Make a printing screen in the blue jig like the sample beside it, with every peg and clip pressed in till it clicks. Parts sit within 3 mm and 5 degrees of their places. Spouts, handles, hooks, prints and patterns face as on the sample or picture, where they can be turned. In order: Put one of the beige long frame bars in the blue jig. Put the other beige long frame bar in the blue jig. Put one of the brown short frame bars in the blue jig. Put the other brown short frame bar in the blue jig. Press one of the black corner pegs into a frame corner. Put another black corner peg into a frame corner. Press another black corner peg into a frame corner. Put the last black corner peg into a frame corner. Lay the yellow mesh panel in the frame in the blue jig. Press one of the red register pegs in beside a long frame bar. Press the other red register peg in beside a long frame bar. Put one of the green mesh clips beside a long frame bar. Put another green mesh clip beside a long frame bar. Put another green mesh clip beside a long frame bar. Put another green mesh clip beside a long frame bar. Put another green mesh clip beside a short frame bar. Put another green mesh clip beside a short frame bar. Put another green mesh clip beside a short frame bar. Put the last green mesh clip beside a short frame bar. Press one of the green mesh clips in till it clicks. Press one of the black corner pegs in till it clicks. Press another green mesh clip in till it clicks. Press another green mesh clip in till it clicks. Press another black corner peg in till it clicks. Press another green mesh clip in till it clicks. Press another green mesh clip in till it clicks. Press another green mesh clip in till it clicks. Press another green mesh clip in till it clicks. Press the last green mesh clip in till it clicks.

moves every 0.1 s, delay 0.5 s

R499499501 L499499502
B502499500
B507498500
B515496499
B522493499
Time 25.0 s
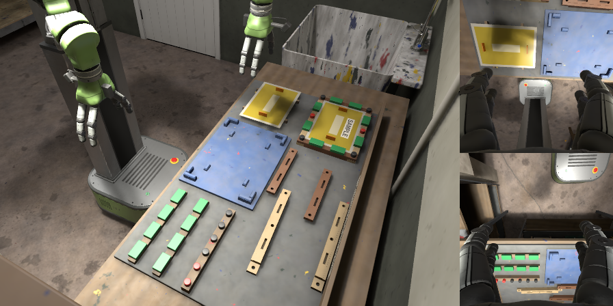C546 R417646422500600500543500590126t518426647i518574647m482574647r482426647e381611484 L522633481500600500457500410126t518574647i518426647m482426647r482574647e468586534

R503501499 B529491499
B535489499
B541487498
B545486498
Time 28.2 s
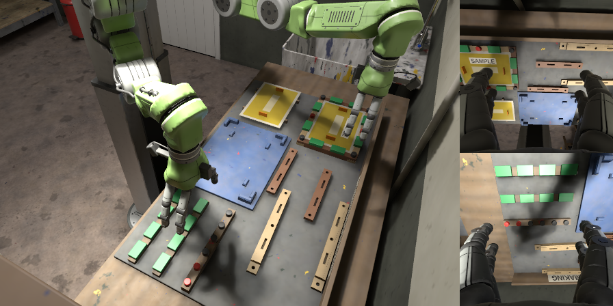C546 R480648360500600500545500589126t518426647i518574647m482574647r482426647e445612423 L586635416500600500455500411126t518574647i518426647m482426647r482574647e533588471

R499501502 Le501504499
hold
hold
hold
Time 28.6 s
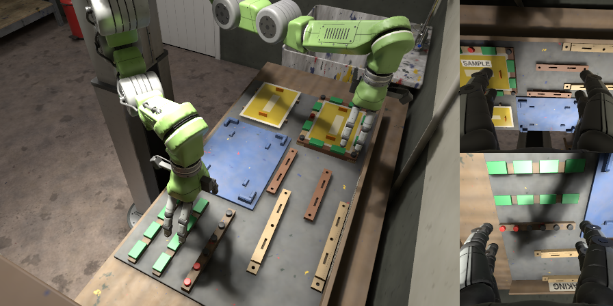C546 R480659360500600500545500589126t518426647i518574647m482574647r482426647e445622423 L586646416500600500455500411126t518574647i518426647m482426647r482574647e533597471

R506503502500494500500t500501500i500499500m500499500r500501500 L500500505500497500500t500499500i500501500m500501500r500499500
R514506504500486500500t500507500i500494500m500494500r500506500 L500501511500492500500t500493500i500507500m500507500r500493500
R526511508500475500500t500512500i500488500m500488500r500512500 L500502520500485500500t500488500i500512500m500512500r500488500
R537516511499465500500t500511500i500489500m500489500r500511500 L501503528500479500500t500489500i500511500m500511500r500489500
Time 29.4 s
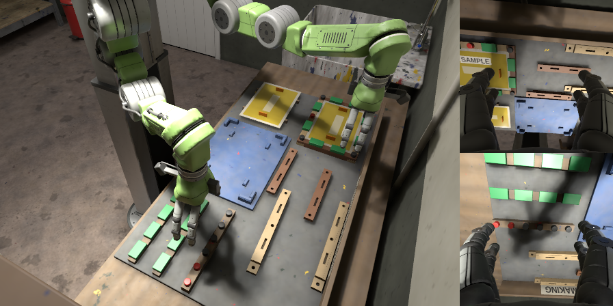C546 R484662361500600501532499595123t518431647i518569647m482569647r482431647e446626423 L586647419500600500463500407123t518569647i518431647m482431647r482569647e533602472

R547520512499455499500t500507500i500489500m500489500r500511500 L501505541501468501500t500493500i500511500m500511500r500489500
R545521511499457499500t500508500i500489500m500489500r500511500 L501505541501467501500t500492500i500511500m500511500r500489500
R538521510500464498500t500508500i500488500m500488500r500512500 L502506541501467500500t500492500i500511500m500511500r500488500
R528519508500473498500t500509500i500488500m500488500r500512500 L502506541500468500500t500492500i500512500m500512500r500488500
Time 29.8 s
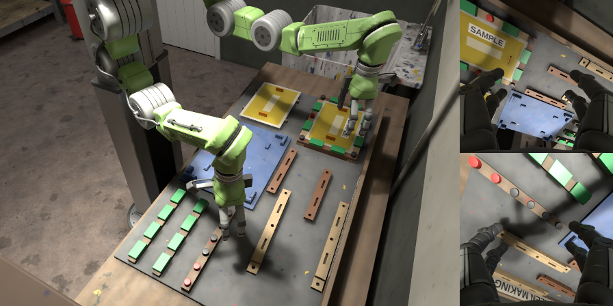C546 R503671365499600501472499596096t518443647i518555647m482555647r482445647e452629420 L587649434500600500503500400096t518557647i518445647m482445647r482555647e531609481

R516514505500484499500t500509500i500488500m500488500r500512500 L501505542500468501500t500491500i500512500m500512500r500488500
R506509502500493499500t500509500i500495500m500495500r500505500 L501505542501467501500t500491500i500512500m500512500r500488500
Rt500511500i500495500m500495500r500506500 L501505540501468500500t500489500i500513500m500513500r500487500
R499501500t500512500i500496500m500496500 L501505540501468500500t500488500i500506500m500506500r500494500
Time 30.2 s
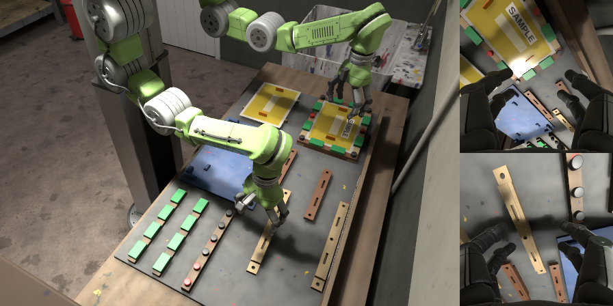C546 R522680370499600500420499560075t518451647i518542647m482542647r482459647e462631417 L588652451500600500549500413075t518549647i518458647m482458647r482542647e528615491

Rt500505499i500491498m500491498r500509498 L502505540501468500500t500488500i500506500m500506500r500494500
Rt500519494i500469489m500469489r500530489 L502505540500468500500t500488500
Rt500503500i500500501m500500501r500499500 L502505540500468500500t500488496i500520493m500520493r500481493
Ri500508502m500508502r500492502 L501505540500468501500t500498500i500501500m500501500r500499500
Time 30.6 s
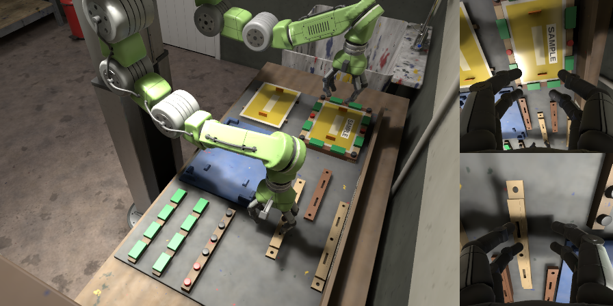C546 R529686372499600501409499542052t518462647i518530647m482530647r482470647e466632415 L589654469500600500584500446050t518538647i518472647m482472647r482528647e525619501

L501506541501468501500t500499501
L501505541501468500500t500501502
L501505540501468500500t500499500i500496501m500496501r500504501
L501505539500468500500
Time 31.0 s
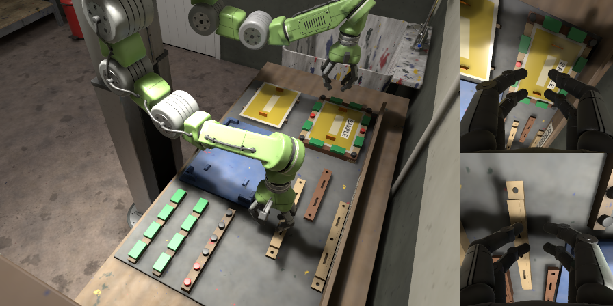C546 R529686372500600500409500543018t518478644i518512642m482512642r482488642e466633415 L590657486500600500600500491027t518523647i518480647m482480647r482520647e522622509

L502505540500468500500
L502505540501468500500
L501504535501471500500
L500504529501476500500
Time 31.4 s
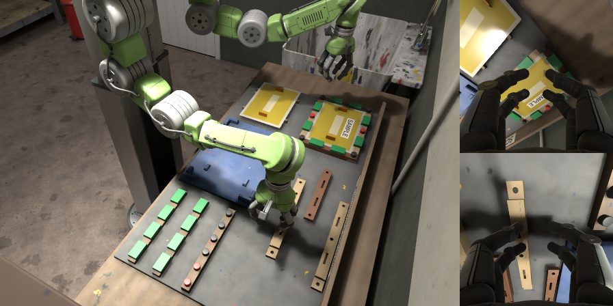C546 R529686372500600500410500543036t518474647i518526646m482526646r482474646e466633415 L591659503500600500592500538024t518520647i518481647m482481647r482519647e520624515

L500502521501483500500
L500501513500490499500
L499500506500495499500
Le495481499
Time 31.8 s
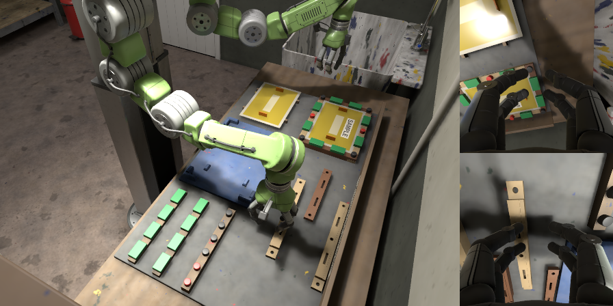C546 R529686372500600500410500543037t518474647i518526646m482526646r482474646e466633415 L592662520499600500564501576024t518520646i518480647m482480647r482520647e520626521

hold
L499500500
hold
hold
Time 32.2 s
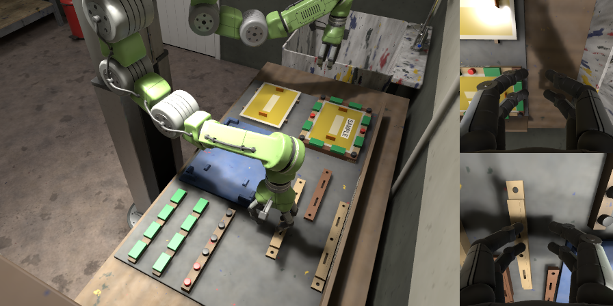C546 R529686372500600500410500543037t518474647i518526646m482526646r482474646e466633415 L592663528500600500545500589024t518520646i518480647m482480647r482520647e520628524

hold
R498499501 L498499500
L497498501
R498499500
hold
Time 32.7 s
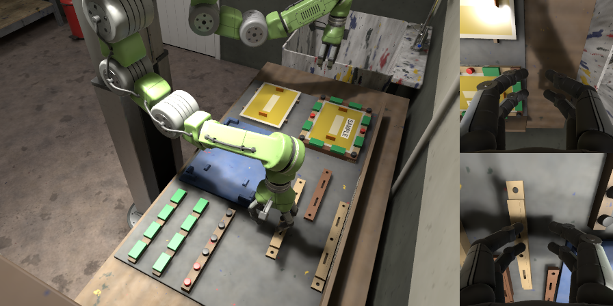C546 R529686372500600500410500543037t518474647i518526646m482526646r482474646e466633415 L592663528500600500545500589024t518520646i518480647m482480647r482520647e520628525

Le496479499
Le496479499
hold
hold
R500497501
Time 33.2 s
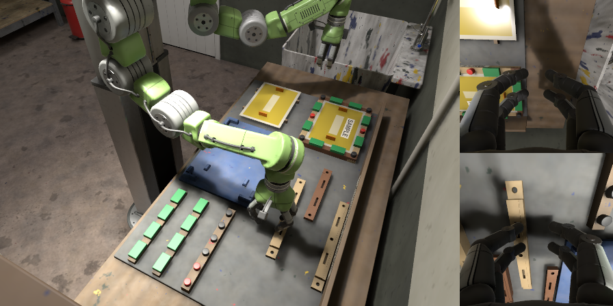C546 R528686372500600500410500543037t518474647i518526646m482526646r482474646e466633416 L592663529500600500545500589024t518520646i518480647m482480647r482520647e520628525

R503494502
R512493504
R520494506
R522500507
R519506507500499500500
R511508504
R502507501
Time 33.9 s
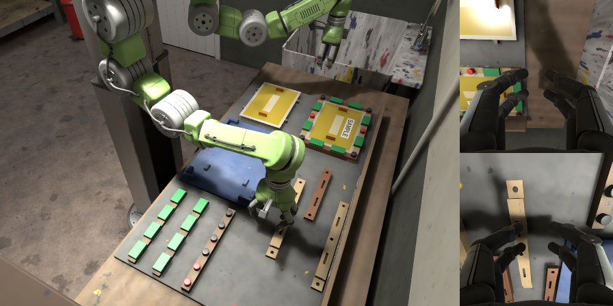C546 R529685372500600500410500543037t518474647i518526646m482526646r482474646e466632416 L592663528500600500545500589024t518520646i518480647m482480647r482520647e520628525

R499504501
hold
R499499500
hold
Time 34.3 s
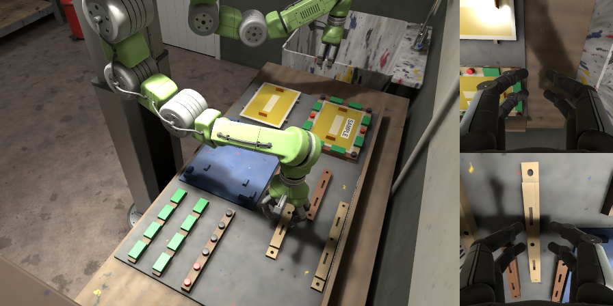C546 R538685375499600500409499542037t518474647i518526646m482526646r482474646e472631414 L592663528500600500545500589024t518520646i518480647m482480647r482520647e520628525

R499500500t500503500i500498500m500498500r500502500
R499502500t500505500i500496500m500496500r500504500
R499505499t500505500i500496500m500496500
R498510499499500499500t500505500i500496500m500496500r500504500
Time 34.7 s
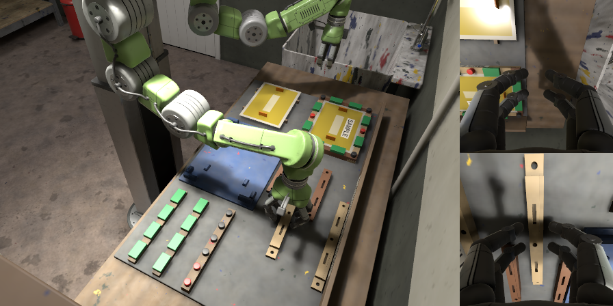C546 R539687375500600500409500542037t518474647i518526646m482526646r482474646e473632414 L592662529500600500545500589024t518520646i518480647m482480647r482520647e520628525

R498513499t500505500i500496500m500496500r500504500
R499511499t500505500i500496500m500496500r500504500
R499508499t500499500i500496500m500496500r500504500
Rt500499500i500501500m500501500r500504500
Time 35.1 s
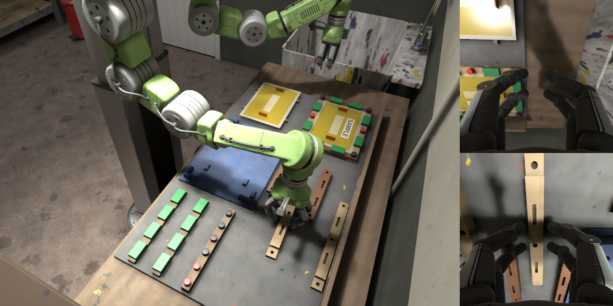C546 R539687375500600500409500542033t518476647i518525646m482525646r482475646e473632414 L592663528500600500545500589024t518520646i518480647m482480647r482520647e520628525

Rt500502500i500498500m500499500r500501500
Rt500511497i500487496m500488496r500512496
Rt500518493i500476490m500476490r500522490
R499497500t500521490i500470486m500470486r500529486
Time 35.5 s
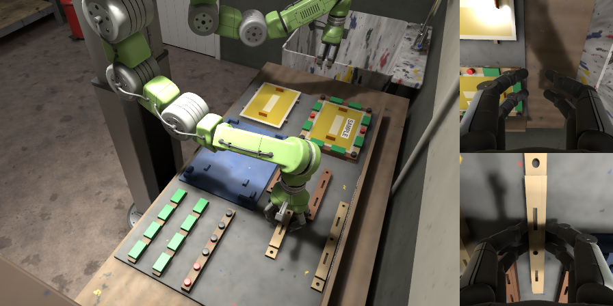C546 R539692375500600500409500542023t518482647i518521647m482521647r482480646e472634414 L592663529500600500545500589024t518520646i518480647m482480647r482520647e520628525

R499492500
R499483500m500472487r500527487
R498477502
R496476509
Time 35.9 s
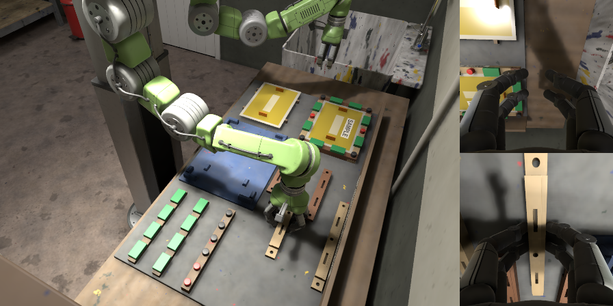C546 R539693374500600500409501542021t518483647i518520647m482520646r482482646e472634414 L592663529500600500545500589024t518520646i518480647m482480647r482520647e520628525

R493480518
R490487531501501500500 L499499500
R486494543
R484498549500501501500
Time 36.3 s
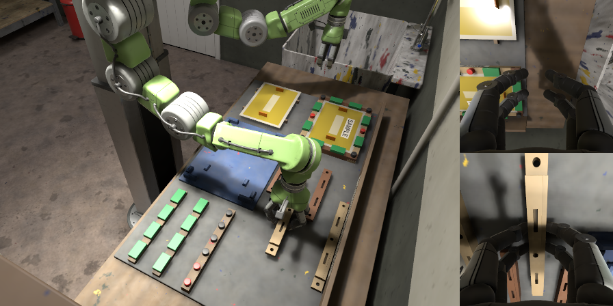C546 R539688374501600499409501542020t518484646i518519646m482519646r482483646e472633414 L592663528500600500545500589024t518520646i518480647m482480647r482520647e520628525

R483499550500501501500
R483500551
R483501550501501500500
R485503545501502500500
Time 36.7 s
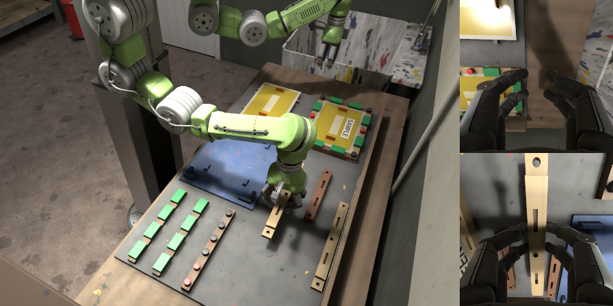C546 R536681384501600500410501543020t518484646i518519646m482519646r482483646e468632418 L592663528500600500545500589024t518520646i518480647m482480647r482520647e520628525

R487504537
R491505523
R495505511
R498503504
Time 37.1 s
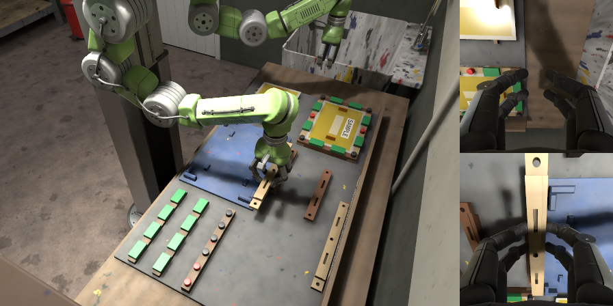C546 R530681403501600499410501544020t518484646i518519646m482519646r482483646e458635428 L592663529500600500545500589024t518520646i518480647m482480647r482520647e520628525

hold
R499500500501500500500
hold
hold
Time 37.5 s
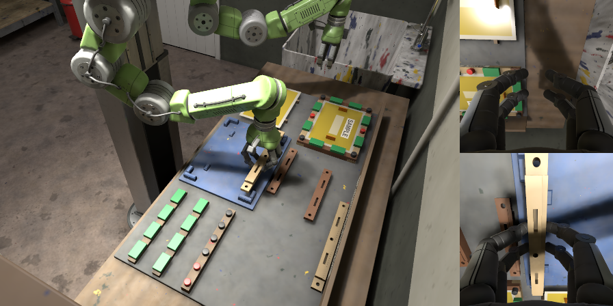C546 R524682419501600499411501545020t518484646i518519646m482519646r482483646e450637432 L592663529500600500545500589024t518520646i518480647m482480647r482520647e520628525

R499503498500499501500
R500507497501498501500
R500508497
R500506499
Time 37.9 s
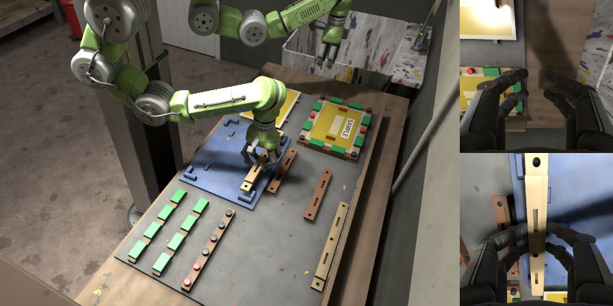C546 R524683420500600500411500545020t518484646i518519646m482519646r482483646e450637433 L592663528500600500545500589024t518520646i518480647m482480647r482520647e520628525

R499506500
R498506500
R499506500
R500506500
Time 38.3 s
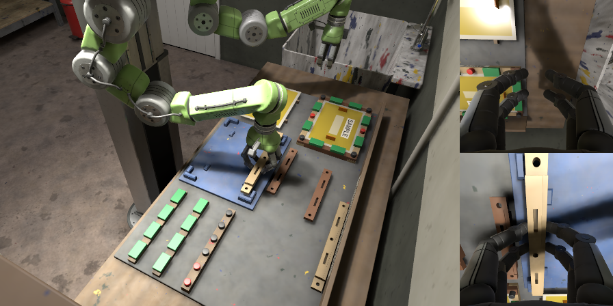C546 R524685419499600501410499544020t518484646i518519646m482519646r482483646e450638432 L592663529500600500545500589024t518520646i518480647m482480647r482520647e520628525

R500506500
R500504499
hold
hold
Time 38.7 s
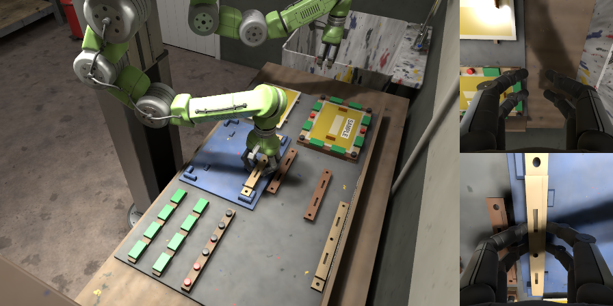C546 R524688419499600501410499544020t518484646i518519646m482519646r482483646e450639432 L592663529500600500545500589024t518520646i518480647m482480647r482520647e520628525

hold
Rt500515494i500477491m500478491r500520492
R499500499t500505498i500492498m500492498r500507498
Rt500499500i500501500m500501500r500499500
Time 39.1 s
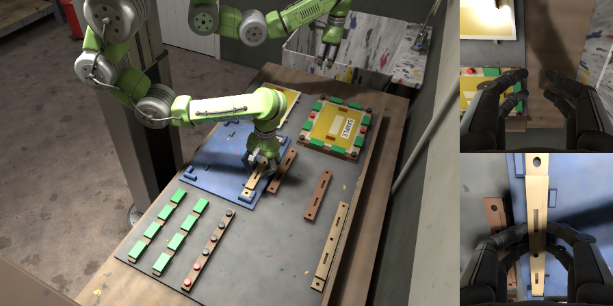C546 R525690419499600501410499544020t518484646i518520646m482519646r482483645e450640432 L592662529500600500545500589024t518520646i518480647m482480647r482520647e520628525

Rt500499500m500501500r500499500
Rt500498500i500501500m500501500r500498500
R499500500t500498500i500501500m500501500r500498500
R499497500t500493500i500505500m500505500r500494500
R499493500t500493500i500506499m500506499r500494500
R499485500i500504500m500504500
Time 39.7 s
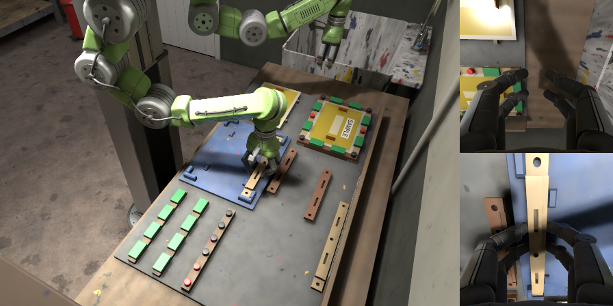C546 R525690419499600501410499544021t518483646i518521647m482520646r482483646e450640432 L592663529500600500545500589024t518520646i518480647m482480647r482520647e520628525

R501477499500499500500i500501500m500501500r500497500
R507476496500492500500t500499500i500499500
R514480492500483500500
R526488487500471500500i500499500
